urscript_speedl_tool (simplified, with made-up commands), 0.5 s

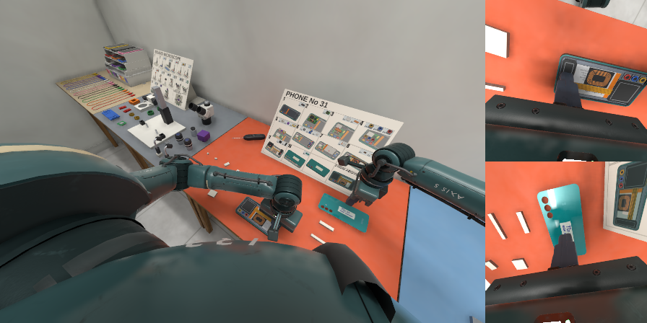R 360 488 274, 0 100 0, 57 0 82, 0. L 107 539 214, -1 100 -1, -79 0 61, 0. Base. Head 28 47. Camera 560, 0 73 68, 100 0 0

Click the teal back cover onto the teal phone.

right: speedl(in_tool([-0.032, -0.005, 0.074, 0.00, 0.00, 0.04]), a=5)
right: rq_move(114)
left: speedl(in_tool([-0.005, 0.029, -0.068, -0.01, -0.01, 0.07]), a=5)
left: rq_move(254)
set_base([0.000, 0.000, 0.000])
set_head([0.00, 0.00])
